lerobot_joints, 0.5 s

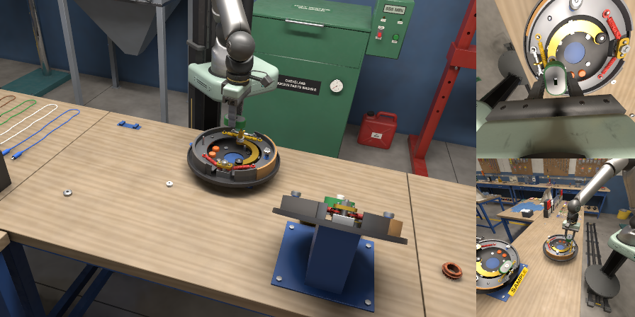R joints 62 29 37 111 -23 47 -45, 439 -254 937, 0 0 -100, 54 -84 0, 41. Torso joints 510. Base. Camera 1275 -892 1507, -65 51 -56, 58 81 7
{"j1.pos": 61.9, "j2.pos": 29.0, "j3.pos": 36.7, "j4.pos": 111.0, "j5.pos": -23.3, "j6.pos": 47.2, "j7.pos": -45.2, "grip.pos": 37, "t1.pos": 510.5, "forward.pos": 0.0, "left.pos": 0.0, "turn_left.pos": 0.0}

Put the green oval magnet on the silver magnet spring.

{"j1.pos": 60.3, "j2.pos": 29.6, "j3.pos": 37.9, "j4.pos": 110.4, "j5.pos": -24.3, "j6.pos": 47.9, "j7.pos": -47.5, "grip.pos": 28, "t1.pos": 510.6, "forward.pos": 0.1, "left.pos": 0.1, "turn_left.pos": 0.0}
